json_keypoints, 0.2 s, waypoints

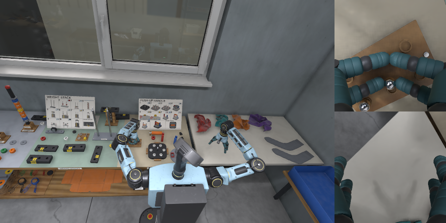R 378 -382 207, -1 0 -100, 65 76 -1, 112, tips 19 -66 131, 19 66 131, -19 66 131, -19 -66 131. L 557 306 4, -21 12 -97, 50 87 0, 0, tips 19 6 109, 19 -8 109, -19 -15 109, -19 14 109. Base. Camera -457 186 1236, 76 -12 -64, -7 -99 10
{"right": {"points": [378.8, -381.3, 326.8, 335.5, -431.9, 207.1, 420.6, -331.3, 206.4], "thumb": [18.6, -65.9, 131.1], "index": [18.6, 65.8, 131.2], "middle": [-18.6, 65.8, 131.2], "ring": [-18.6, -65.8, 131.2]}, "left": {"points": [582.0, 291.1, 120.7, 562.0, 314.2, 4.2, 552.0, 296.9, 4.2], "thumb": [18.5, 6.2, 108.7], "index": [18.6, -7.8, 108.8], "middle": [-18.6, -15.0, 108.6], "ring": [-18.6, 14.4, 108.6]}, "base": [0.0, 0.0, 0.000]}

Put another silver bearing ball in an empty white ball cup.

{"right": {"points": [378.9, -381.1, 326.9, 335.6, -431.7, 207.3, 420.7, -331.1, 206.5], "thumb": [18.6, -65.8, 131.2], "index": [18.6, 65.7, 131.2], "middle": [-18.6, 65.7, 131.2], "ring": [-18.6, -65.7, 131.2]}, "left": {"points": [582.0, 291.2, 133.3, 561.9, 314.4, 16.9, 551.9, 297.1, 16.8], "thumb": [18.5, 4.4, 107.5], "index": [18.6, -5.1, 106.8], "middle": [-18.6, -10.5, 106.6], "ring": [-18.6, 9.9, 106.6]}}
